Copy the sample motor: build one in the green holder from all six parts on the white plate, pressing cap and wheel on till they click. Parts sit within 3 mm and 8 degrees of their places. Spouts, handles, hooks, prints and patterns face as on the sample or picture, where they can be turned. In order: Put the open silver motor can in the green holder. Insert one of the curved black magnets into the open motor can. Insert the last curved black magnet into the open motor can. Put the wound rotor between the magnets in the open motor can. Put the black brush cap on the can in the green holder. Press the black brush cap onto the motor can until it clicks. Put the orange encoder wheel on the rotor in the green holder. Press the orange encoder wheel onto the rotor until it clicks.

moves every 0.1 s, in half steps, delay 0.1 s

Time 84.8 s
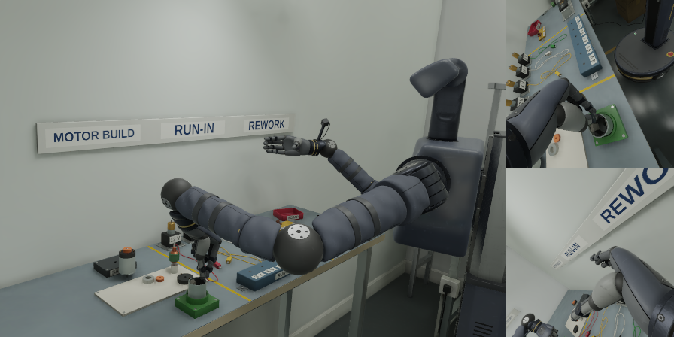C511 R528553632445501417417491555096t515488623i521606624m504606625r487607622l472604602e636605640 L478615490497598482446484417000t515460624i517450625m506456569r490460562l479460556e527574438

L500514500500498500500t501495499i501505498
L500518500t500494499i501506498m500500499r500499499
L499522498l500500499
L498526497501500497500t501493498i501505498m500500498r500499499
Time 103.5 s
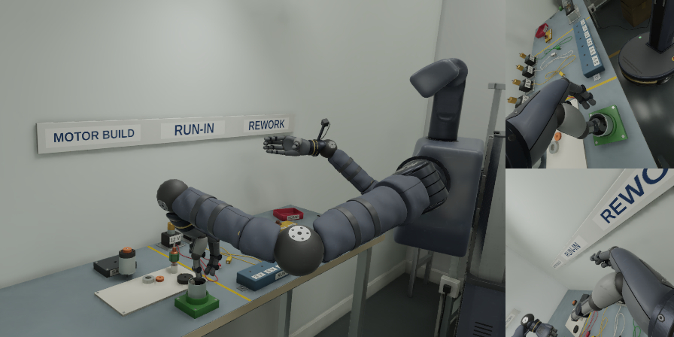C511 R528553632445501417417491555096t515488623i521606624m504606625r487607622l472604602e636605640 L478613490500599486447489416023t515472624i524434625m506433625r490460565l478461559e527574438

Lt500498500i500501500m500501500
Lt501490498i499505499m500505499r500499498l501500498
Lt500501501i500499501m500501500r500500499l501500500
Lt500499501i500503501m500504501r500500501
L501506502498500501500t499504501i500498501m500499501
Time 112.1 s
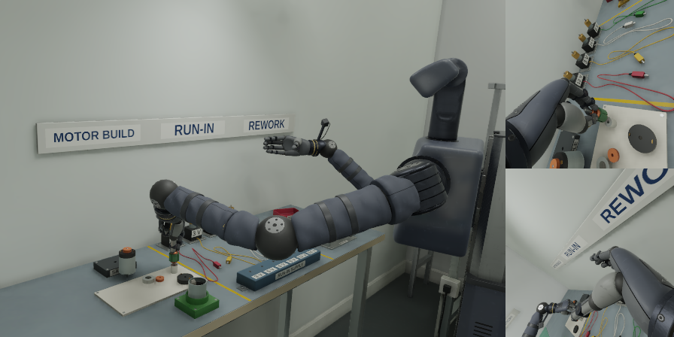C511 R528554632445501417417491555096t515488623i521606624m504606625r487607622l472604602e636605640 L452616530491599508494507400002t515462624i524445625m507445625r490460563l479461556e518578464

L502470499500498500500i499504499r500500497l500499498
L504438495500494500500
L511414479500486500500m499503499r500499498l500499498
L521406462500478500500t500494498
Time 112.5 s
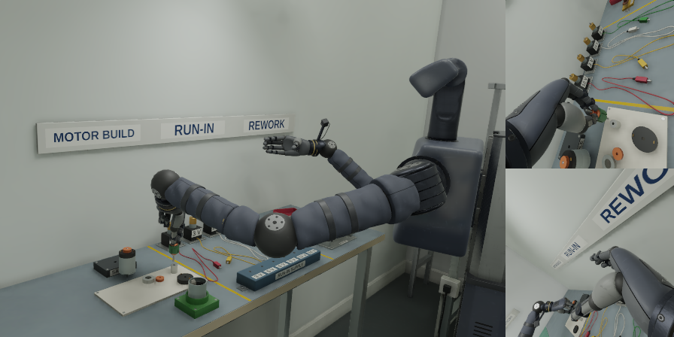C511 R528554632445501417417491555096t515488623i521606624m504606625r487607622l472604602e636605640 L453604529491599507499507400002t515462624i524445625m506446625r490460560l479460554e518575460

L531418439500474500500t500493498r499499498l500499498
L540440423500474500500t500492498i499504499m500503499r499499498
L546466410500474500500r500499498
L547486404502476499500i499505498r500499498l500499499
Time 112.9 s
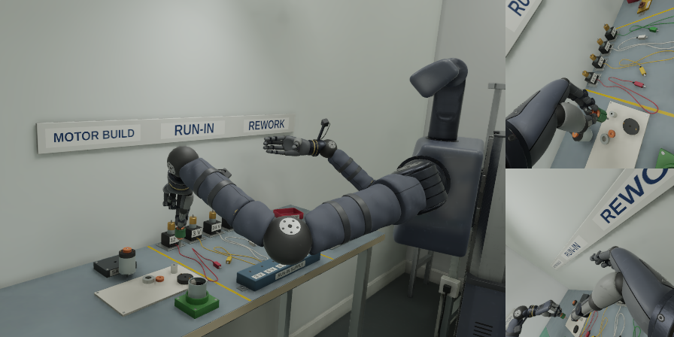C511 R528554632445501417417491555096t515488623i521606624m504606625r487607622l472604602e636605640 L461591513489599505519507402001t515462624i524445626m506446625r490458558l478459552e525572440

L549504403501476497500m500504498l500499499e570472391
L548518406499474498500e580452392
L548534408499474498500
L542544419502476499500
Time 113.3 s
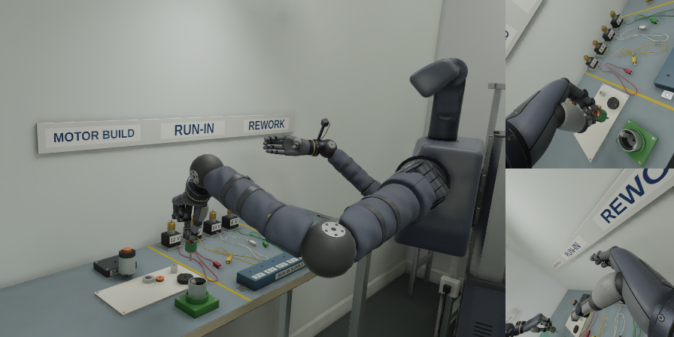C511 R528553632445501417417491555096t515488623i521606624m504606625r487607622l472604602e636605640 L471595492489599503538507408001t515462624i524446625m506446625r490458557l478458551e542562416

L526554450500484500500
L509558480
L501540497499498498500
hold
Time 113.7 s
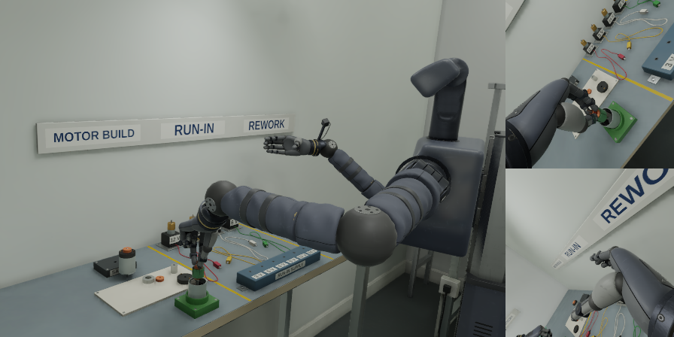C511 R528554632445501417417491555096t515488623i521606624m504606625r487607622l472604602e636605640 L475606485489599502545507411001t515462624i524446625m506446625r490458557l478458551e549555410

hold
hold
hold
hold
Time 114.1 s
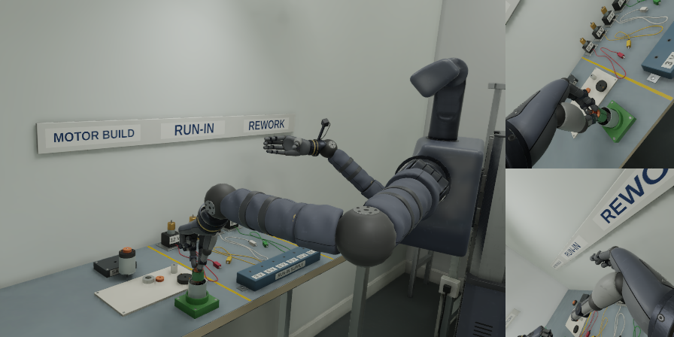C511 R528553632445501417417491555096t515488623i521606624m504606625r487607622l472604602e636605640 L475606485489599502545507411001t515462624i524446625m506446625r490458557l478458551e549555410

L498506501
L500510500
L500514500
L500514500
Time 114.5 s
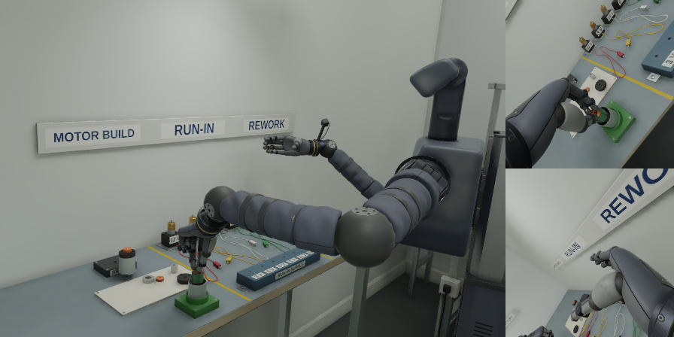C511 R528553632445501417417491555096t515488623i521606624m504606625r487607622l472604602e636605640 L474608485489599502545507411001t515462624i524446625m506446625r490458557l478458551e549556411

L500512500
L500512500
L500514500
L501514502
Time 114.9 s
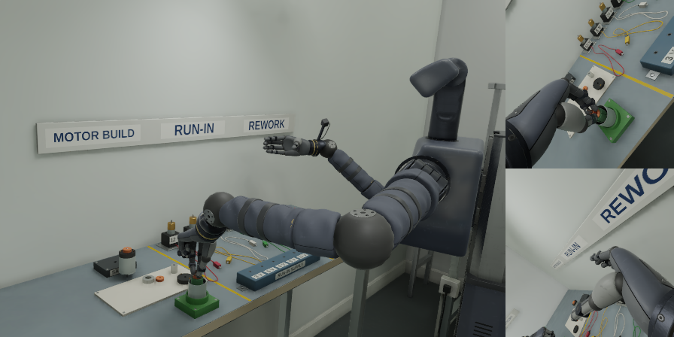C511 R528554632445501417417491555096t515488623i521606624m504606625r487607622l472604602e636605640 L474611485489599502545507411001t515462624i524446625m506446625r490458557l478458551e548557411

L501516502
L501520502
L500518500
L500514500
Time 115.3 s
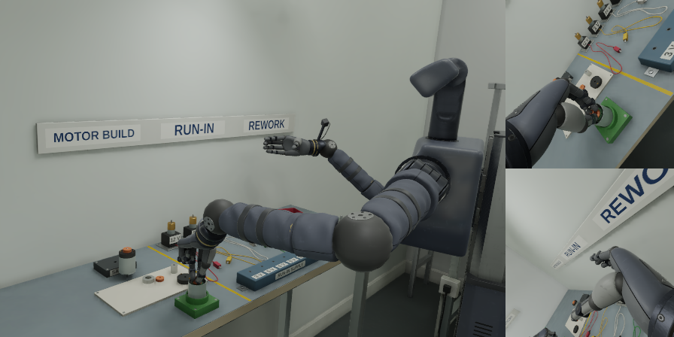C511 R528554632445501417417491555096t515488623i521606624m504606625r487607622l472604602e636605640 L474615485489599502545506411001t515462624i524446625m506446625r490458557l478458551e548558411

hold
hold
hold
Lt501496499i499502499m500502499
L500496500t500499500i500501500m500501500
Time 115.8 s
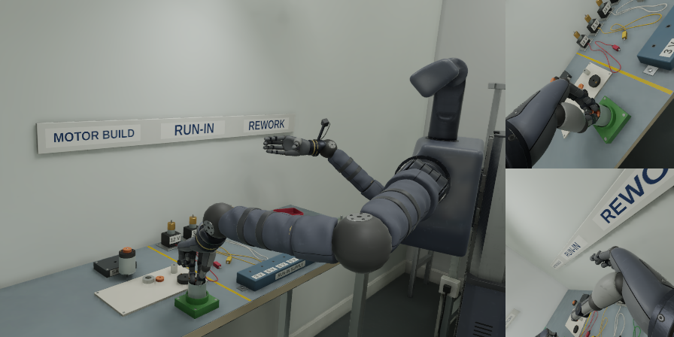C511 R528554632445501417417491555096t515488623i521606624m504606625r487607622l472604602e636605640 L474616485489599502545507411001t515462624i524446625m506446625r490458557l478458551e548558411

Lt500502500i500499500m500498500
Lt500503500i500497500m500497500
L502496499t500503500i500497500m500497500
L502494499m500498500
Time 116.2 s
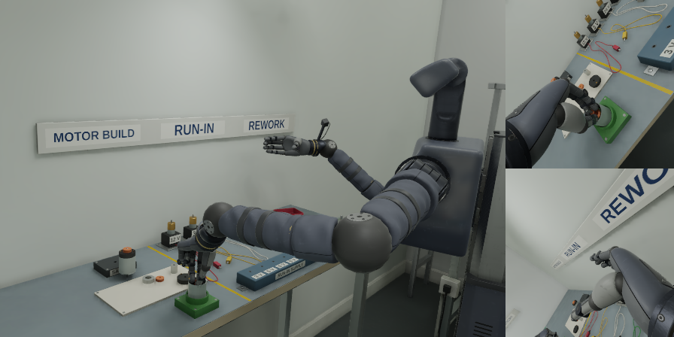C511 R528554632445501417417491555096t515488623i521606624m504606625r487607622l472604602e636605640 L474616485489599502545507411006t514464624i524444625m506443625r490458557l478458551e548558411

L500488500t500502500i500498500
L500478500t500503500i500499500
L500464500t500501500i500499500m500499500r500501502l500501501
L502460499r500501504l501502505
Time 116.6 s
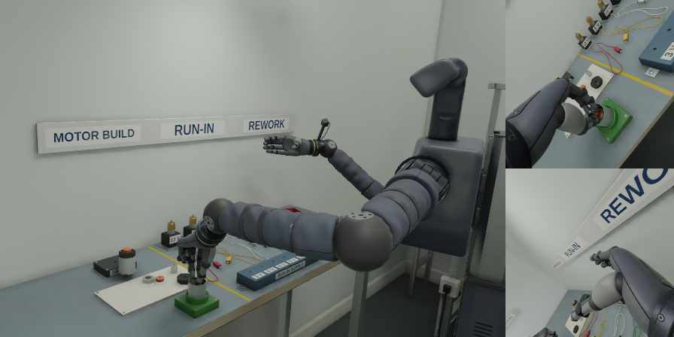C511 R528554632445501417417491555096t515488623i521606624m504606625r487607622l472604602e636605640 L474612485489599502545507411010t514466624i524442625m506442625r490458557l478458551e548557411

L502472499i500499500m500499500r500501503l500501503
Lm500499500r500501506l501501505
L500500500502500499500l500501504
Lr500500504
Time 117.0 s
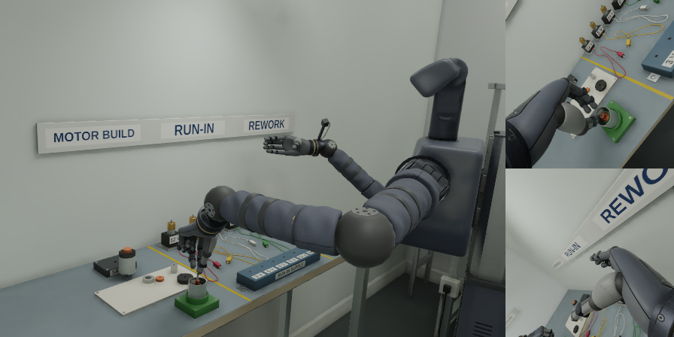C511 R528553632445501417417491555096t515488623i521606624m504606625r487607622l472604602e636605640 L474607485489599502545507411011t514466624i524441625m506441625r490460562l479460556e549556411

Lr500500502
Lt501504500i500495500m500495500l501500501
Lt501509500i500490500m500490500r500500501
hold
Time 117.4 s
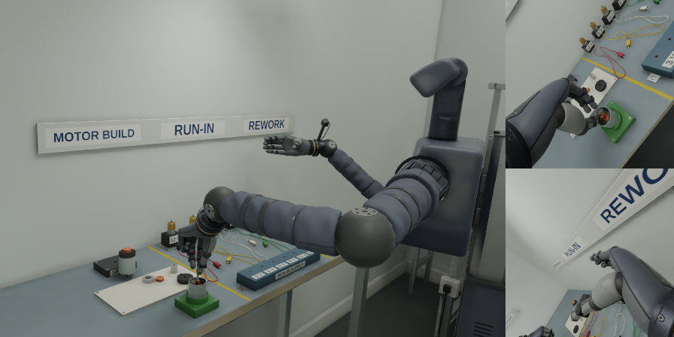C511 R528553632445501417417491555096t515488623i521606624m504606625r487607622l472604602e636605640 L474607485489599503545507411015t515468624i524438625m506438625r490460565l479461559e549556411

Lt500506500
hold
hold
Lt500504500i500497500m500497500
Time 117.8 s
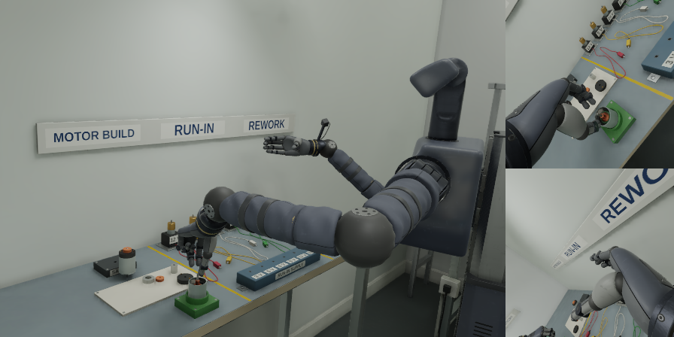C511 R528553632445501417417491555096t515488623i521606624m504606625r487607622l472604602e636605640 L474607485489599502545507411030t515476624i524431625m506431625r490460566l479461559e549556411

L498508501501500495500t500511500i500489500m500489500
L498514501500500488500
L497516502501500486500
L497518502501500486500
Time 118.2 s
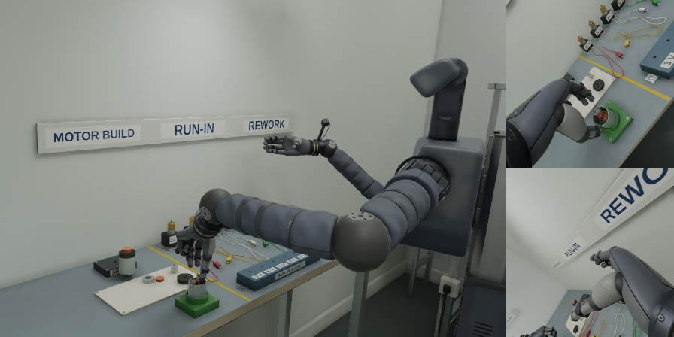C511 R528553632445501417417491555096t515488623i521606624m504606625r487607622l472604602e636605640 L474610485496600503545504411050t515486624i524420625m506420625r490460566l479461559e547559412

L497518499501500486500
L498516501501500486500
L500518500
L500522500501500497500
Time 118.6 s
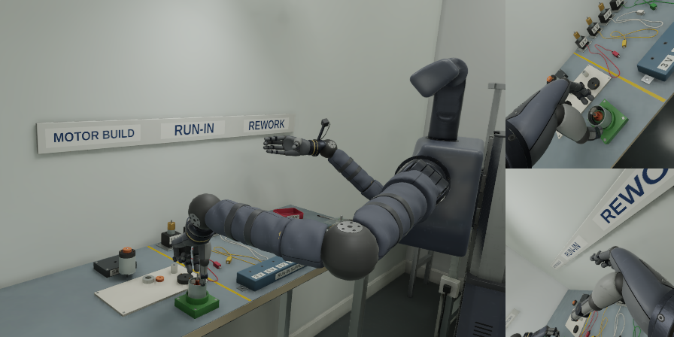C511 R528554632445501417417491555096t515488623i521606624m504606625r487607622l472604602e636605640 L474614486505600504545501411052t515486624i524420625m506420625r490460566l479461559e544564415

L500522500
L500518500
L500514500
L500510500
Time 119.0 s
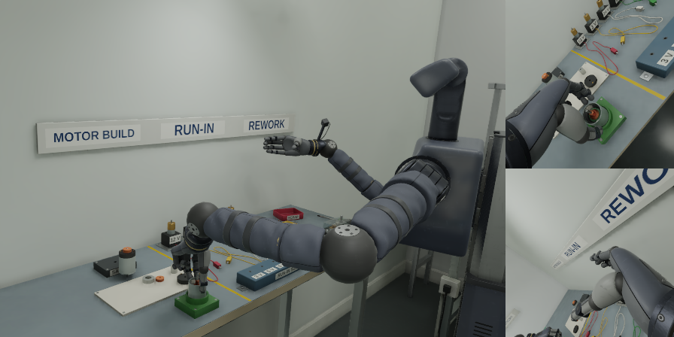C511 R528553632445501417417491555096t515488623i521606624m504606625r487607622l472604602e636605640 L474618486506600504545501411052t515486624i524420625m506420625r490460566l479461559e544565415

hold
hold
Lt500495500i500504500m500504500
Lt500494500i500510500m500510500
Li500505500m500505500
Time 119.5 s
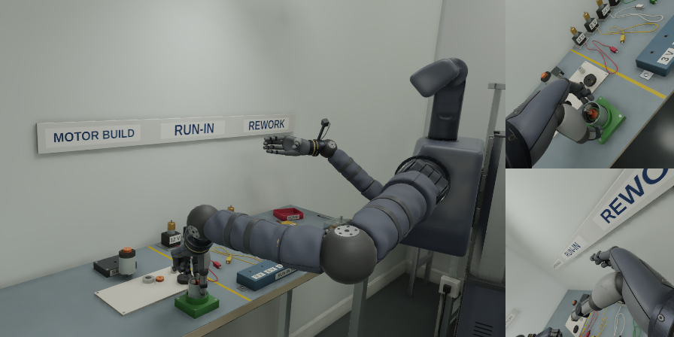C511 R528553632445501417417491555096t515488623i521606624m504606625r487607622l472604602e636605640 L474618486506600504545501411047t515484624i524422625m506422625r490460566l479461559e544565415

Lt500496500i500505500m500505500
Lt500498500i499500500m500501500
Lt500494499i499503499m500503499r500500498l500500498
Lt500492499m500503499r500500497
Lt500491499i500505500m500505499l501500497
Lr500500497
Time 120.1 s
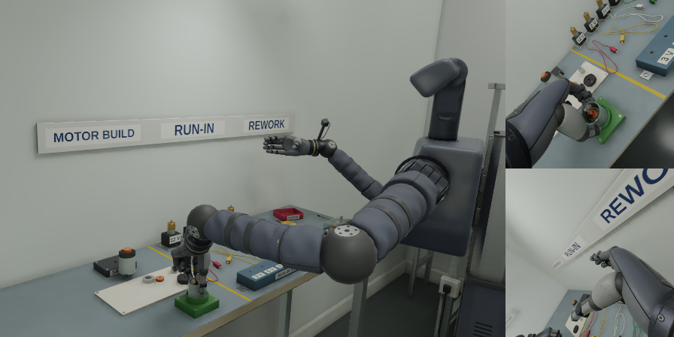C511 R528554632445501417417491555096t515488623i521606624m504606625r487607622l472604602e636605640 L474618486506600504545501411039t515481624i523427625m506427625r490460564l479461558e544565415

Lr500500497l501500498
Ll500500498
Li499504499r500500497l500500498
L500500500500490500500
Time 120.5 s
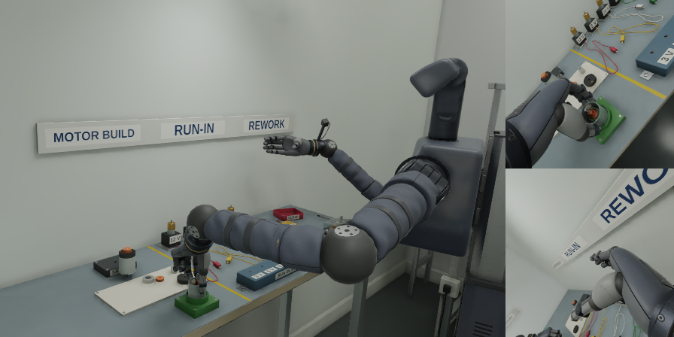C511 R528554632445501417417491555096t515488623i521606624m504606625r487607622l472604602e636605640 L474618486506600504545501411038t515481625i524428626m506428625r490460561l479461555e544565415

L500500500500482500500r500499497l500499498
L502500499500486500500
Lt501493499i500503499m500503499l500500499
L500500500t500498500i500501500m500501500r500500501l500501501
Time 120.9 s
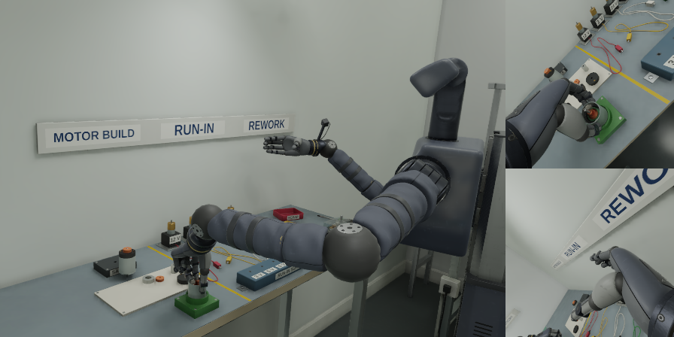C511 R528553632445501417417491555096t515488623i521606624m504606625r487607622l472604602e636605640 L474618486505600505553501415038t515481624i524428626m506428626r490459558l479460553e545564414

Lt500501500i500499500m500499500r500501501
Lt500502500i500498500m500498500r500501501
Lt500503500i500497500m500497500
Lt500504500i500496500m500496500
Li500494500m500495500r500500503l500500502
Li500496500r500500504
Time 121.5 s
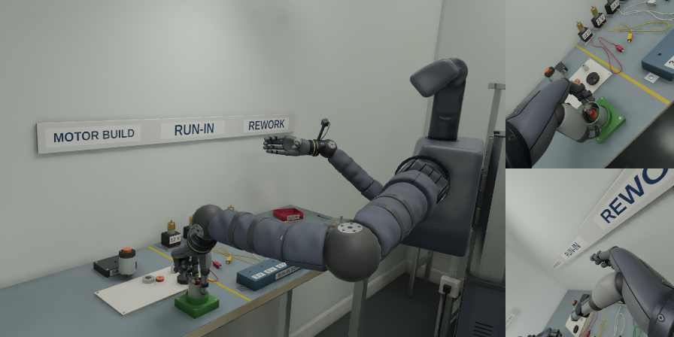C511 R528554632445501417417491555096t515488623i521606624m504606625r487607622l472604602e636605640 L474618486505600505553501415047t514485625i524424625m506423626r491460559l479461554e545564414

Lr500501503
Lr500500502l500500502
L500498500t501500500r500500502
L500486500
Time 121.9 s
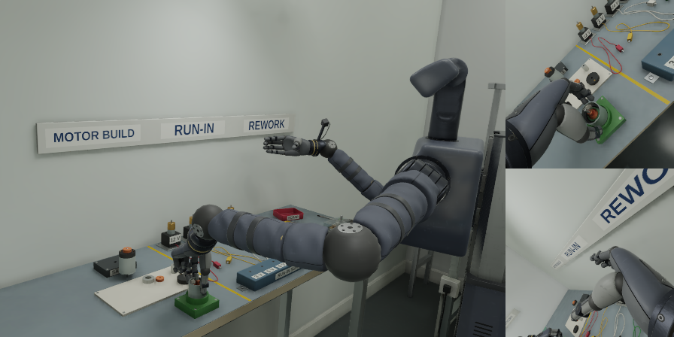C511 R528553632445501417417491555096t515488623i521606624m504606625r487607622l472604602e636605640 L474618486505600505553501415051t515486625i524421625m506420626r491460563l478461557e545564414

L500472500r500500502l501500502
L500464500
L502460499
L500462500r499499501l500500501
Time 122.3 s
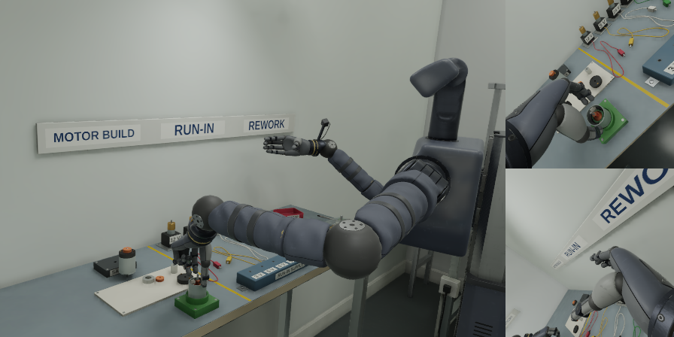C511 R528553632445501417417491555096t515488623i521606624m504606625r487607622l472604602e636605640 L474611486505600505553501415051t515486625i524421625m506420626r491460565l479461559e545562414

L500468500l500500501
L501482502
hold
L500500500
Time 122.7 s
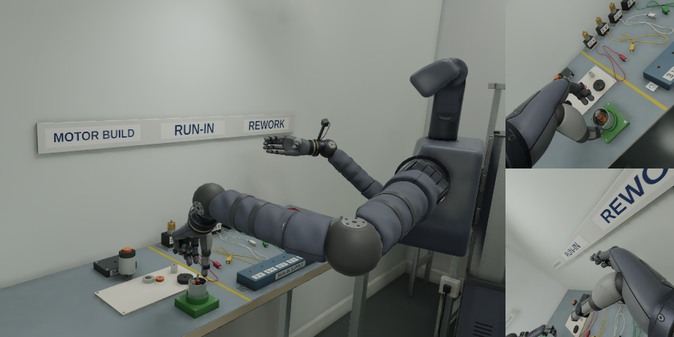C511 R528553632445501417417491555096t515488623i521606624m504606625r487607622l472604602e636605640 L474607486505600505553501415051t515486625i524421625m506420626r490460566l479461559e545561414

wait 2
Lt500503501i499496501m500505498
Lt500510501i497487501m499521487
Lt500519500i495480500m499533468
Lt500521498i494480498m500528459
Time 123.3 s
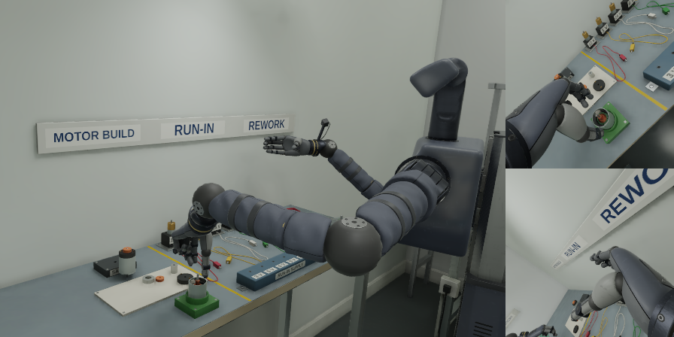C511 R528553632445501417417491555096t515488623i521606624m504606625r487607622l472604602e636605640 L474607486505600505553501415057t515496626i521407627m505443611r490460566l479461559e545561414

Lt500516497i494487497m501514468
Lm501503481
Lm500501491
hold
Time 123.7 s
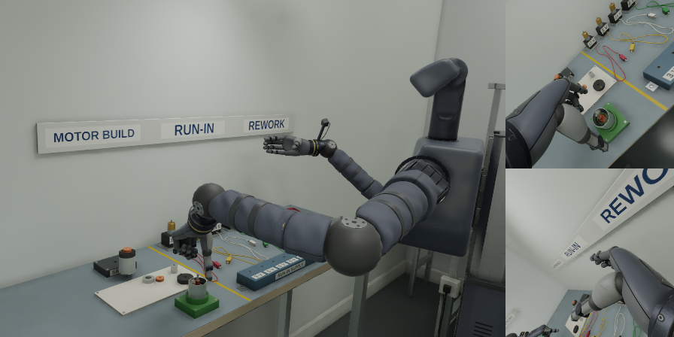C511 R528553632445501417417491555096t515488623i521606624m504606625r487607622l472604602e636605640 L474607486505600505553501415072t515512623i515394624m506456576r490460566l479461559e545561414

L498498501500498500500t500491501i500504501m500500498
L488494512501494497500t500483502i500511502
L476490522503492493500t500484501i500512501
L463492532506488490500t500487500i500513500
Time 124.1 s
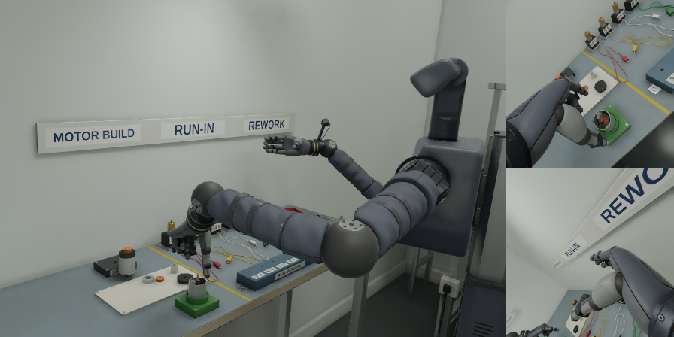C511 R528553632445501417417491555096t515488623i521606624m504606625r487607622l472604602e636605640 L472606488507600506556501417052t515498625i515405626m506456574r490460566l479461559e542564416

L455496541507484489500t500490500i500511500
L452510545510482489500i500510500
L451522543510480489500t500494500i500504500
L455536538510480489500t500498500i500502500e469526546
